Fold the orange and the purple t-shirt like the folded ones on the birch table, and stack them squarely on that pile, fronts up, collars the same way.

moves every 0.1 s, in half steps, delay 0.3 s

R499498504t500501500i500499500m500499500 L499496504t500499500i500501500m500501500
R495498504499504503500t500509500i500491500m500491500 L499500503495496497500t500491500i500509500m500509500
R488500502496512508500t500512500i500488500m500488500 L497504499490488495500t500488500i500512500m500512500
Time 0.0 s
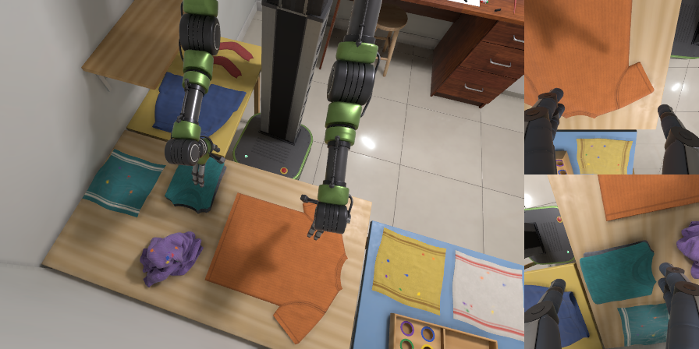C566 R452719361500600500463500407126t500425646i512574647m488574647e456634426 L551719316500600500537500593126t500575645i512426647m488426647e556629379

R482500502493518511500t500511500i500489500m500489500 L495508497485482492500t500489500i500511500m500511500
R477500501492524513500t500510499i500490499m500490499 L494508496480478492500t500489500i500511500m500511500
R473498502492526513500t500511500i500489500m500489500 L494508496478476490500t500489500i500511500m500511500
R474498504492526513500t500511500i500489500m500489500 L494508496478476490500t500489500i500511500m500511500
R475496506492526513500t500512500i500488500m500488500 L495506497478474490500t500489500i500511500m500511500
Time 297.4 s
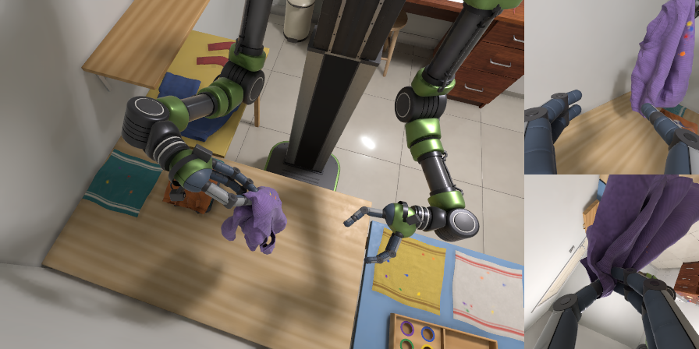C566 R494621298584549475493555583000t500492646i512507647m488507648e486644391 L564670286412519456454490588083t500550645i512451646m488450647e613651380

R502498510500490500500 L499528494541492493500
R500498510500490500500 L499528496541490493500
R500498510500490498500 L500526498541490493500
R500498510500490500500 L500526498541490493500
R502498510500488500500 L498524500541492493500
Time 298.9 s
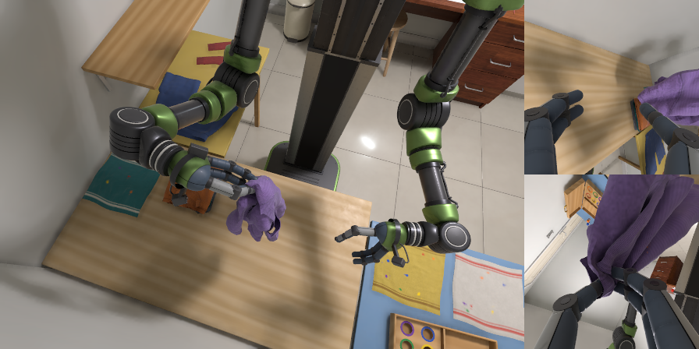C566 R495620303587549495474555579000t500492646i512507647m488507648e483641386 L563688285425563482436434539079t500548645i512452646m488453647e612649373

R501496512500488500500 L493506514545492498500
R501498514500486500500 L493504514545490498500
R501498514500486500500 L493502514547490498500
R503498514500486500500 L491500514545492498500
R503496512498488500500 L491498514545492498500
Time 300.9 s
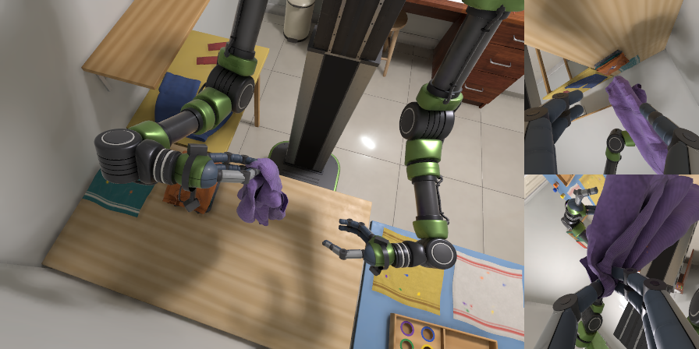C566 R496620312583549527447555564000t500492646i512507647m488507648e480636378 L554685293423543546437458435079t500548645i512452646m488453647e611647363

R502498508500492498500 L487476497540492504500
R504498507500492498500 L487476495540492504500
R504498507500492500500 L486476493540492504500
R502498508 L488474490538492504500
R502498508498494500500 L487476488535492502500
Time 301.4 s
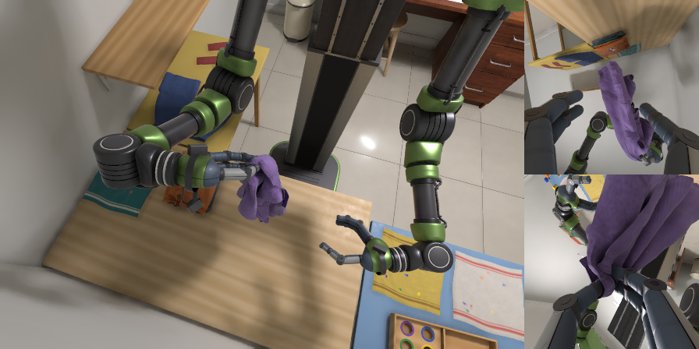C566 R496620314581549533443555561000t500492646i512507647m488507648e480635376 L551680293419526552442478421079t500548645i512452646m488453647e610646361

L492484492523494503500
L496492499513498501500
L500496502
hold
hold
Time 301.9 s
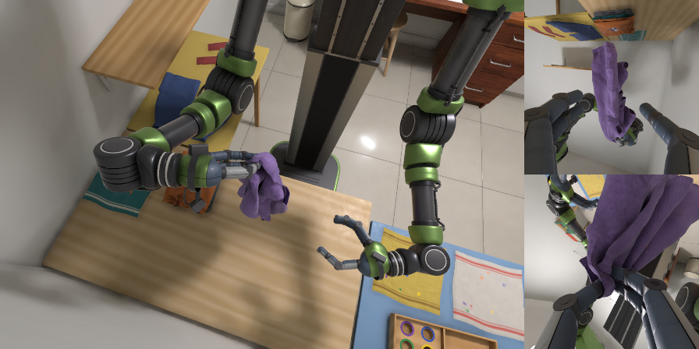C566 R496620315580549536440556558000t500493646i512507647m488507648e480634376 L548675290416510553447499415079t500548645i512452646m488453647e610646359

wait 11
L493496506t500493500i500507500m500507500
L488494509t500488500i500512500m500512500
L480492513498500502500t500488500i500512500m500512500
L478490513t500494500i500505500m500504500
L474490514t500498500i500502500m500502500
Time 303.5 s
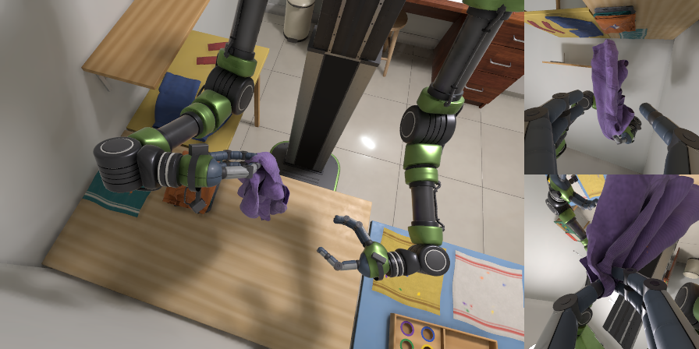C566 R496620315579549536440556557000t500493646i512507647m488507648e480634376 L548675290416509553447500415077t500547645i512453646m488454647e610645359

L473488516t500494499i500504499m500505499
L469490517498500502500t500487498i500510499m500511499
L469490519t500497500i500502500m500502500
L467490519498500502500t500504501m500498501
L465490520498500502500i500496501
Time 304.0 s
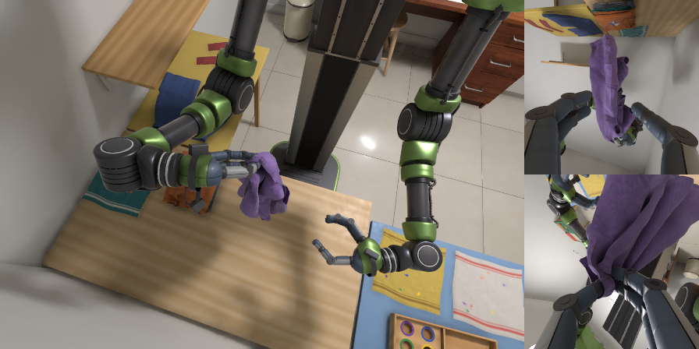C566 R496620315579549536440556557000t500493646i512507647m488507648e480634376 L543673293416509553447499415054t500536645i512464646m488464647e608646361

L465490520m500497500
L464492522498500502500
L464494522498500502500
L462494523
L464496522498500502500
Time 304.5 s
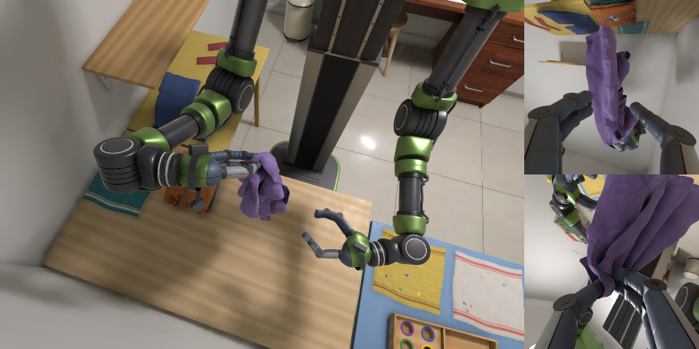C566 R496620315579549536440556557000t500493646i512507647m488507648e480634376 L535671296415508553447497415052t500535646i512466647m488466647e607647365

L464496524498500502500
L466498522
L466500524
L468500521
L468500523
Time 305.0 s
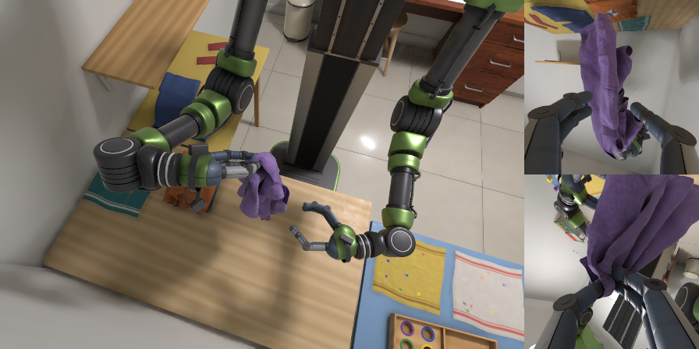C566 R496620315579549536440556557000t500493646i512507647m488507648e480634376 L527671300415507553447496415053t500535646i512466647m488465647e605648368

L470500521
L472500522
L474502520
L476502520
L479502517
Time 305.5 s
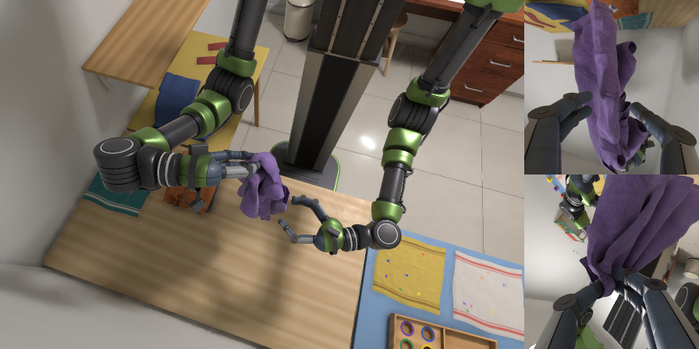C566 R496620315579549536440556557000t500493646i512507647m488507648e480634376 L520671305415507553447496416053t500535646i512466647m488465647e604649370

L483502514
L490500510
hold
hold
hold
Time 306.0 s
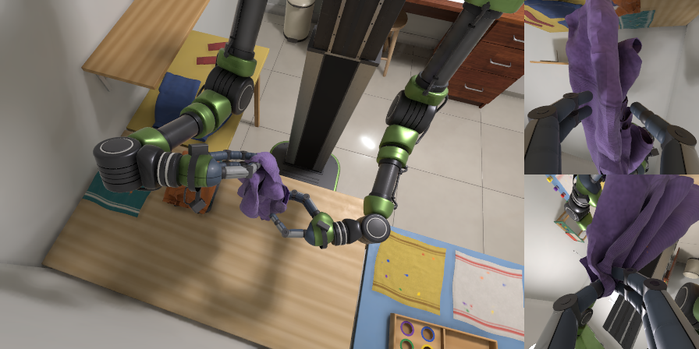C566 R496620315579549536440556557000t500493646i512507647m488507648e480634376 L515671308415507553447495415053t500535646i512466647m488465647e604649372

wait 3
L502498502
hold
hold
Lt500495500i500505500m500505500
L500496502
Lt500495500i500505500m500505500
L501494504t500495500i500505500m500505500
L501494504t500495500i500505500m500505500
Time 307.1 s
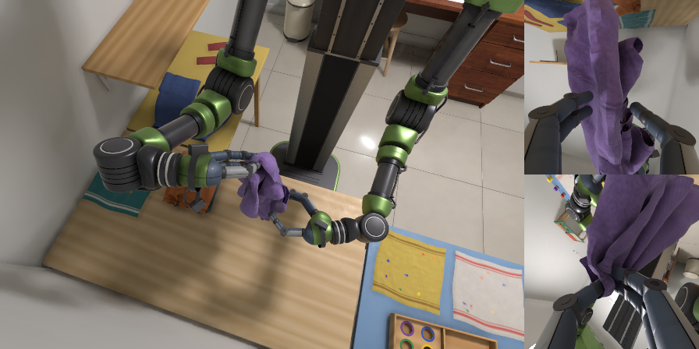C566 R496620315579549536440556557000t500493646i512507647m488507648e480634376 L514671309415507553447496415049t500533646i512468647m488467647e604649372

Lt500494500i500505500m500505500
L500496502t500494500i500505500m500505500
Lt500494500i500505500m500505500
L500498502t500494500i500505500m500505500
Lt500494500i500505500m500505500
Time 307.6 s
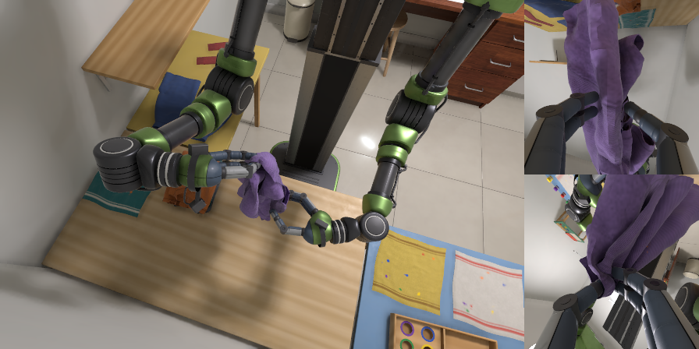C566 R496620315579549536440556557000t500493646i512507647m488507648e480634376 L514671309415507553447496415034t500525646i512475647m488474647e604649373

Lt500494500i500505500m500505500
Lt500494500i500506500m500505500
Lt500494500i500506500m500505500
Lt500494500i500506500m500505500
Lt500494500i500506500m500505500
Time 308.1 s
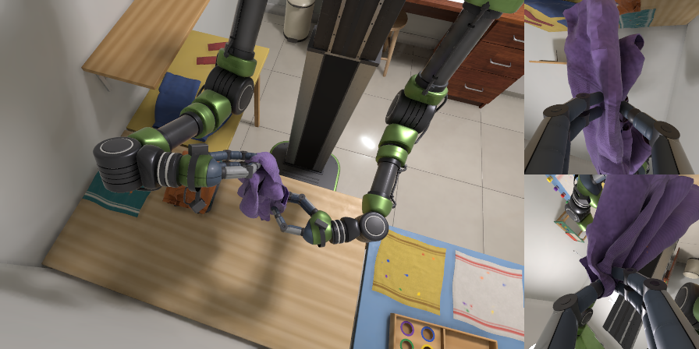C566 R496620315579549536440556557000t500493646i512507647m488507648e480634376 L514671309415507553447496415017t500516646i512482647m488482647e604649372

Lt500494500i500506500m500505500
Lt500494500i500506500m500505500
Lt500494500i500506500m500505500
Lt500494500i500506500m500505500
Lt500495499i500507499m500506500
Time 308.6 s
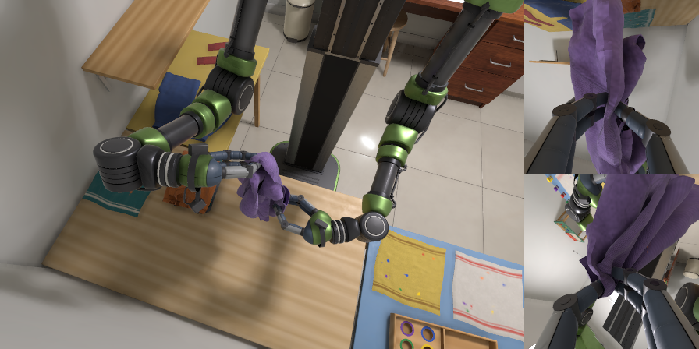C566 R496620315579549536440556557000t500493645i512507647m488507648e480634376 L514671309415507553447496415001t500507646i512490647m488489647e604649372

Lt500497498i500508498m500507499
Li500505498m500508499
Lt500494498i500505498m500504498
Lt500485494i500511495m500509496
Lt500478489i500517492m500515492
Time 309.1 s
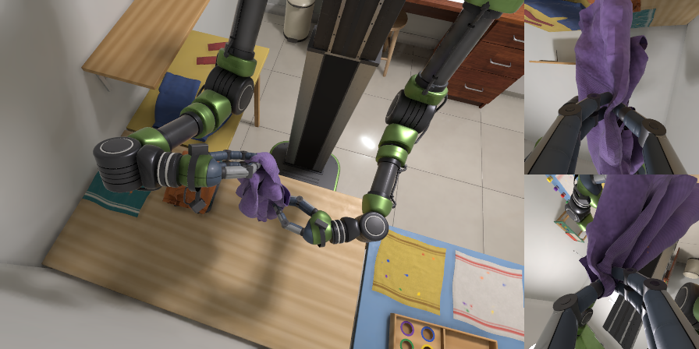C566 R496620315579549536440556557000t500493645i512507647m488507648e480634376 L514671309415507553447496415000t500507647i512493648m488492648e604649372

Lt500473484i500521489m500520489
hold
hold
Lt500475485
hold
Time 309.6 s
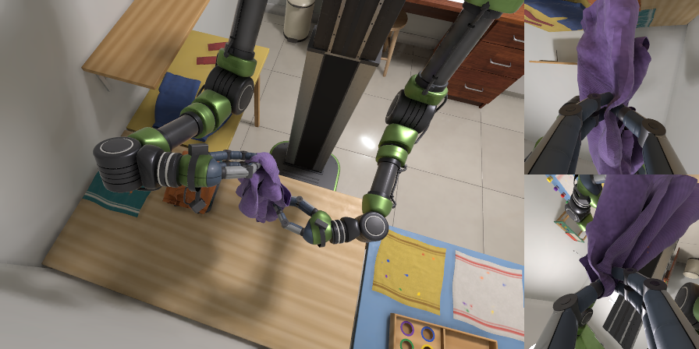C566 R496620315579549536440556557000t500493645i512507647m488507648e480634376 L514671309415507553447496415000t500505647i512494648m488493648e604649372

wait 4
R500498502500502500500 L509492496496500501500
R498498498500506500500 L516488490494500501500
R497498497500508500500 L523482485492500500500
R497498495500510500500 L525478484490502500500
R497498495500512500500 L529476481489502498500
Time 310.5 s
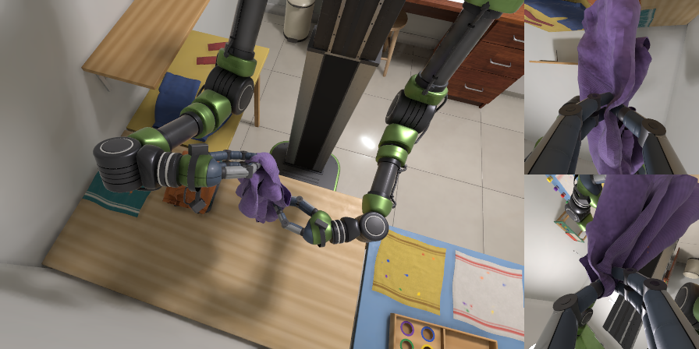C566 R496620315580549536440556557000t500493645i512507647m488507648e480634376 L514670309415507553447495415000t500505647i512494648m488493647e604649372

R494498493502514500500 L531474481487502499500
R494498493502514500500 L532472479487502499500
R494498493500514500500 L534468476488502501500
R494498493500514500500 L533466474486502501500
R492498492500516500500 L535464474485502499500
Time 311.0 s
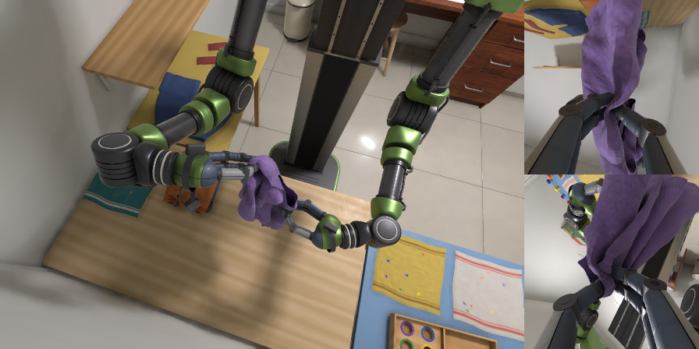C566 R495620313582549530444555562000t500493646i512507647m488507648e479635377 L519666305416511553446489416000t500505647i512494648m488493647e604649371

R492498492500518500500 L533462474484502500500
R492498492500518502500 L534460476485502499500
R494498491500518500500 L534456476484502500500
R492500490500518500500 L533456474484502500500
R492500490500518500500 L531454475484502500500
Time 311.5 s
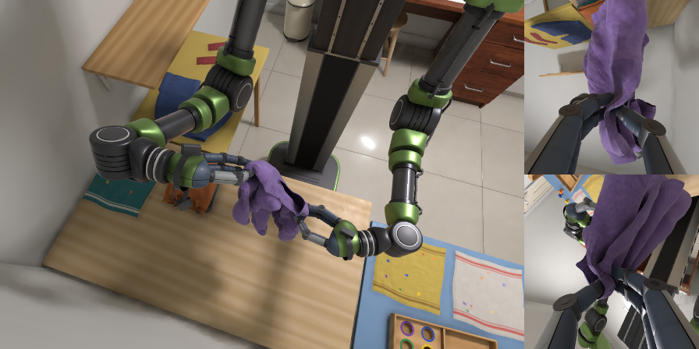C566 R493620311585548521452555568000t500493646i512507647m488507648e479636379 L526660299417517552445481419000t500505647i512494648m488493647e605648368

R492498490500518500500 L529454475484502500500m500519490
R494498489500518500500 L528452478481502498500
R494498489500518500500 L526450478481504496500
R492498492500518500500 L524448478478504495500
R492498492502518500500 L522448479480504494500
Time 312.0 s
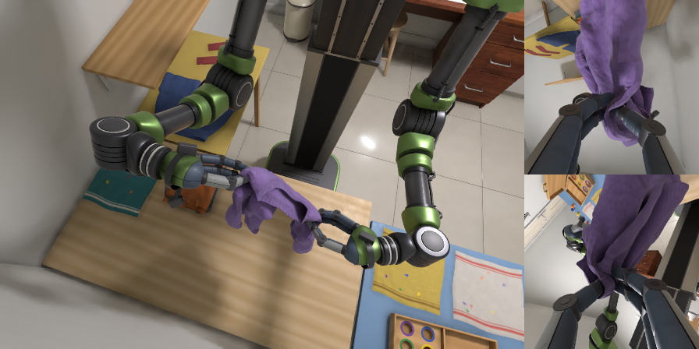C566 R491620308587549510461555574000t500493646i512507647m488507648e479638382 L533651293417524551444472422000t500505647i512494648m488493647e606647364

R492498490500518500500 L522446479478504495500
R494498489500518500500 L520448481480504494500
R494498489500518500500 L520446481480504494500
R494498491500518500500 L519448484480504494500
R494498493500516502500 L517448484481502496500
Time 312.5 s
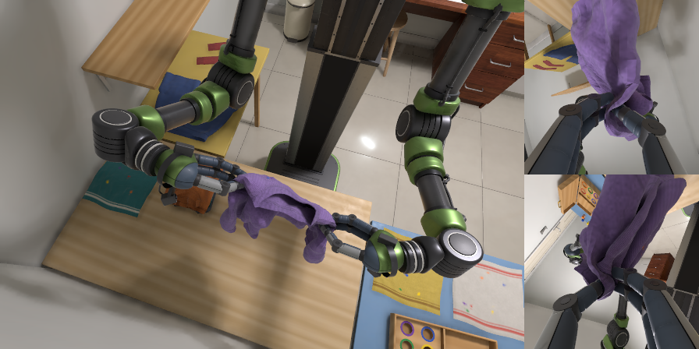C566 R489620305588548499471554579000t500492646i512507647m488507648e479639384 L538640288420534549441463428000t500505647i512494648m488493647e606645358

R494498493500516500500 L515450486483502496500
R494498493500514500500 L513452487483502496500
R494498493500514500500 L512454487485504495500
R494500493502514500500 L510456490485504497500
R495500495502512500500 L508458490487502497500
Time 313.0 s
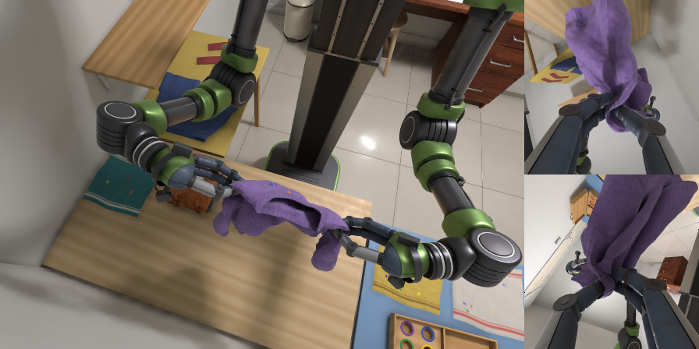C566 R487620302586549488481554582000t500492646i512507647m488507648e480640387 L541630284422544545438455436000t500505647i512494648m488493647e606642351

R495498495500512500500 L508462492487502497500
R497496497500510500500 L507468494489502496500
L506478499
hold
hold
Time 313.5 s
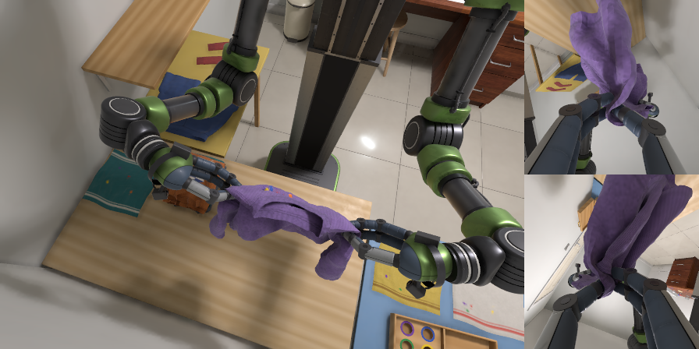C566 R486620300585549480489553584000t500492646i512507647m488507648e481641389 L543621281425551541435451442000t500505647i512494648m488493647e606639345

hold
L500498502
hold
hold
hold
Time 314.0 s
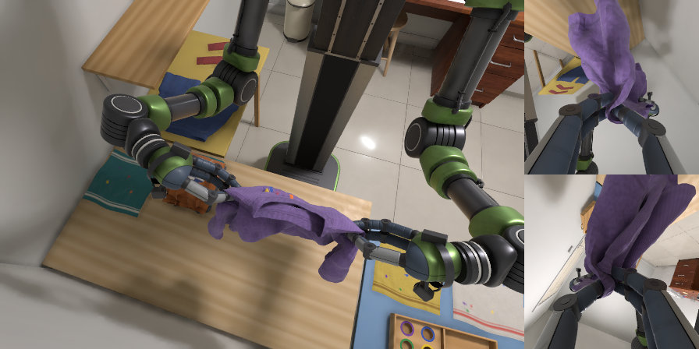C566 R486620299584549478492553584000t500492646i512507647m488507648e482642389 L544619280425553540434450444000t500505647i512494648m488493647e606638344

R503508503502500498500 L501496504
R505520503503502495500 L501494504498502502500
R507530503504502491500 L501492504
R509534502506504489500 L501492506498504502500
R511538504508504488500 L499490506498504502500
R513540503510504488500 L500490508498504502500
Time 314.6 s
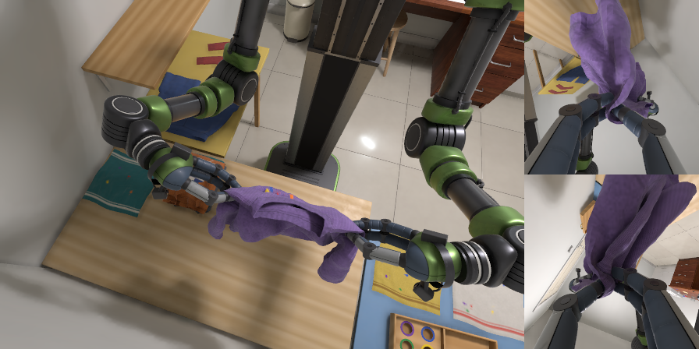C566 R486621299585548478492552585000t500492646i512507647m488507648e482642390 L544618280425553540434450444000t500505647i512494648m488493647e606638344

R517544502509504486500 L500488508500504502500
R519546502509504484500 L500488508500506502500
R521548502511504483500 L499488506500506502500
R523548501511504483500 L499488506499506504500
R524546499511504483500 L500486508499506504500
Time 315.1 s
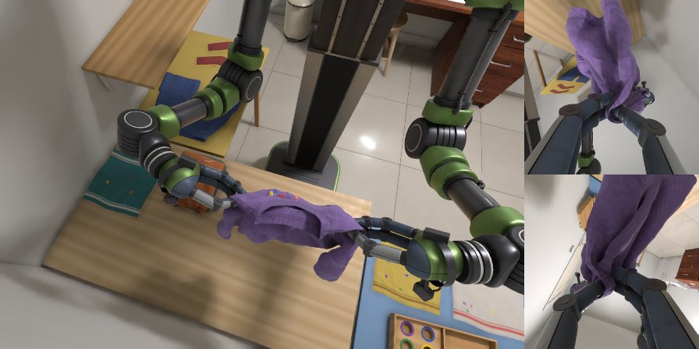C566 R488629299588542478499548588000t500492646i512507647m488507648e485644394 L543616281426552542433448446000t500505647i512494648m488493647e606638343

R526548498511504483500 L500486508
R527546500511506483500 L500484508498506502500
R529546500512506481500 L500484508498506502500
R531544499512504481500 L498484509499506504500
R532542497513502483500 L498486509499506504500
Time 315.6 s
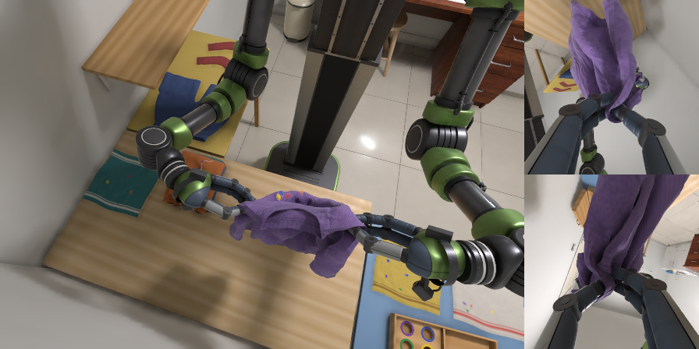C566 R493639299592532479507541591000t500492646i512507647m488507648e489646398 L543614282426551545432447449000t500505647i512494648m488493647e606637342

R534542497511502485500 L498488509499506504500
R538540496511502485500 L500486508
R540538495511502485500 L500486508498506502500
R540536495511502485500 L500486508498506502500
R542532495509502486500 L500486508499506504500
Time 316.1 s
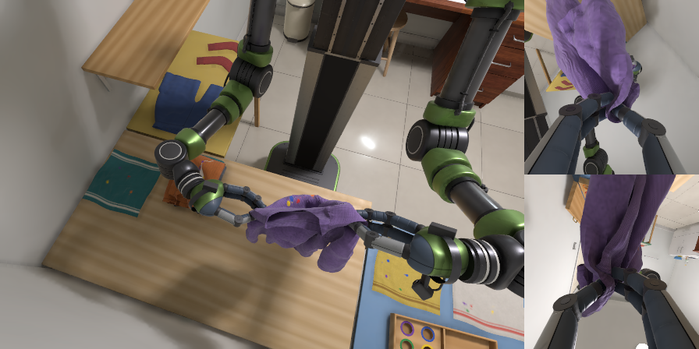C566 R499649298595521479514531594000t500493646i512507647m488507648e493648401 L543611283427549548432444453000t500505647i512494648m488493647e605636340

R541530493509500486500 L499486506
R541528493509500486500 L499488506500504502500
R539526493510500488500 L499488506500504502500
R538522494508502488500 L499490506500506502500
R536520494506502490500 L499490506
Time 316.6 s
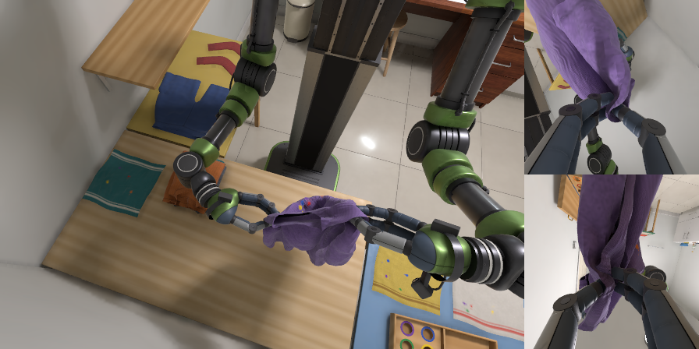C566 R508656296597512479518522596000t500493646i512507647m488508648e496649403 L542609285428548550431443456000t500505647i512494648m488493647e605635339

R534518495506502490500 L499490506498504502500
R530514496507500492500 L499490506
R520508498
hold
L501498504
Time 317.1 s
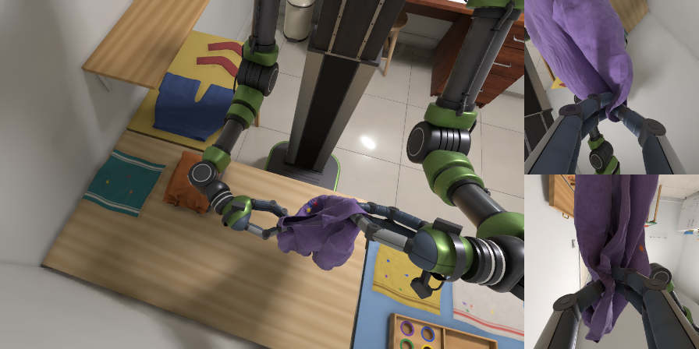C566 R516661295598505479520515597000t500493646i512507647m488508648e498649403 L542607285429547552430442458000t500505647i512494648m488493647e604634338

hold
hold
hold
hold
Rt500517490i500488493m500486492
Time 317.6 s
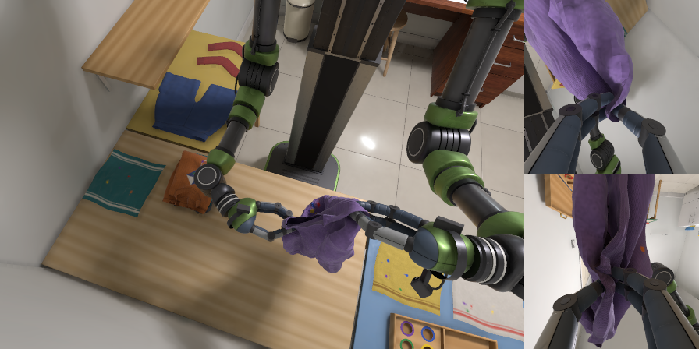C566 R519663294598504480520512597000t500493646i512507647m488508648e498649403 L542606286429547553430441459000t500505647i512494648m488493647e604634338

Rt500494498i500509499m500507498
Rt500475501i500531500m500528499
Rt500468502i500536501m500533500
Rt500471501i500530500m500529500
Rt500480499i500515499m500517499
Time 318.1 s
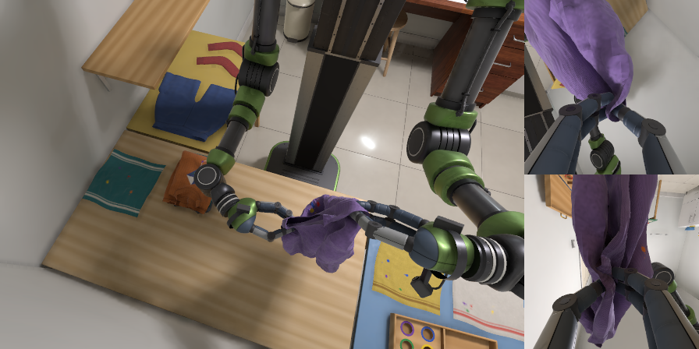C566 R518663294598504479520512597000t500492645i512508646m488509647e498649403 L542606286429547553430441459000t500505647i512494648m488493647e604634338

Rt500490499
hold
Rm500501500
hold
hold
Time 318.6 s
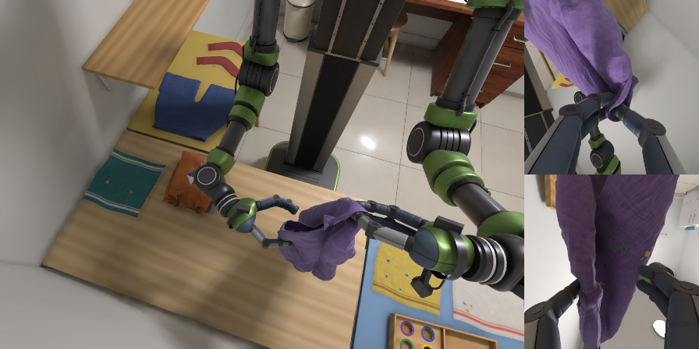C566 R518663294598504479520512597071t500456646i512544647m488543647e498649403 L542606286429547553431441459000t500505647i512494648m488493647e604634338

hold
hold
hold
hold
hold
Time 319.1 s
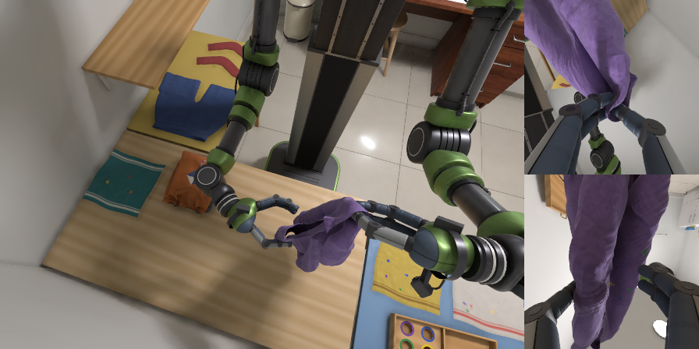C566 R518663294598504479520512597072t500455646i512544647m488544647e498649403 L542606286429547553430441459000t500505647i512494648m488493647e604634338

hold
hold
hold
hold
R495500505
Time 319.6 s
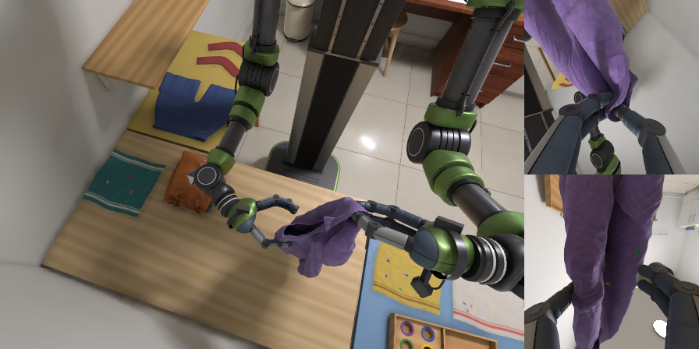C566 R518663294598504479520512597072t500455646i512544647m488544647e498649403 L542606286429547553430441459000t500505647i512494648m488493647e604634338

R485502507
R475504508
R467506509
R461508511
R457508511
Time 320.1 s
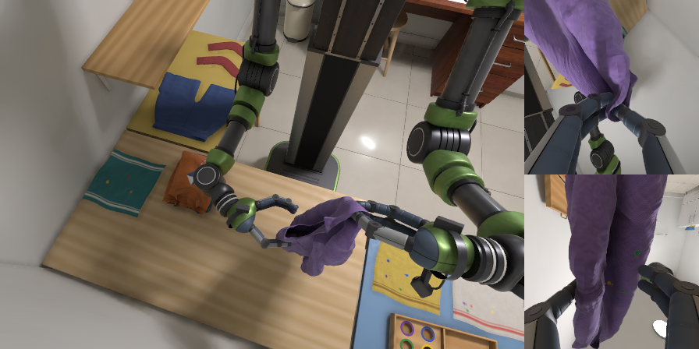C566 R518663294598504479520512597072t500455646i512544647m488544647e498649403 L542606286429547553431441459000t500505647i512494648m488493647e604634338

R456508512
R454508512
R456508512
R457508511
R463506510
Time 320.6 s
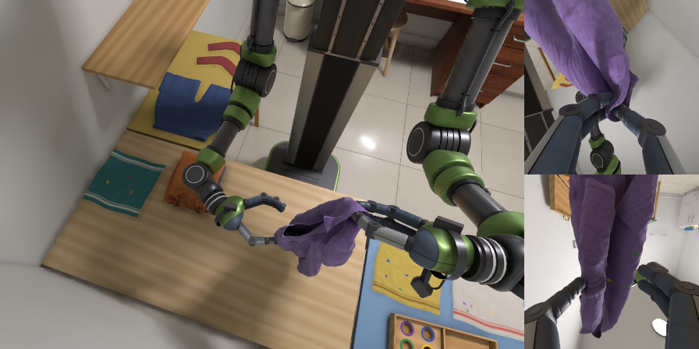C566 R509665296598504479520512597072t500455646i512544647m488544647e495648401 L542606286429547553430441459000t500505647i512494648m488493647e604634338

R467506509
R477504507
hold
hold
hold
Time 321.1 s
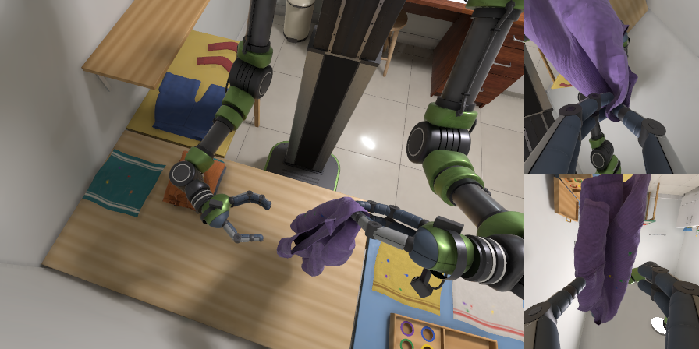C566 R501666298598504479520512597072t500455646i512544647m488544647e492647400 L542606286429547553430441459000t500505647i512494648m488493647e604634338

hold
hold
hold
hold
hold
